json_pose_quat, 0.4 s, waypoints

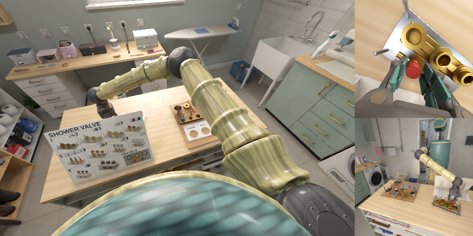R 751 229 923, 0 -1 -100, 16 -99 1, 41. Base. Head -16 50. Camera 125 -22 1614, 61 -17 -77, -27 -96 0
{"arm": {"position": [0.751, 0.229, 0.923], "rotation": [0.006, 0.997, 0.080, -0.001], "gripper": 0.041}, "base": [0.000, 0.000, 0.000], "head": [-0.277, 0.877]}

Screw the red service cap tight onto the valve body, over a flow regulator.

{"arm": {"position": [0.750, 0.230, 0.924], "gripper": 0.024}}
